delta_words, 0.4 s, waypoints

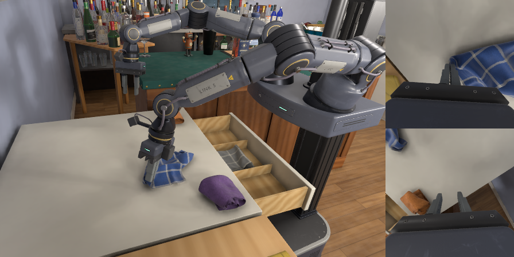R -239 383 974, -3 99 -15, -98 0 19, 37. L -102 479 561, -22 96 -15, 38 23 90, 2. Base. Camera 1301, 2 49 87, 100 -4 0

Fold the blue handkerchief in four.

R right 0 tipaway 0 L left 2 down 2 near 2 tipaway 0 open 1 B500500500
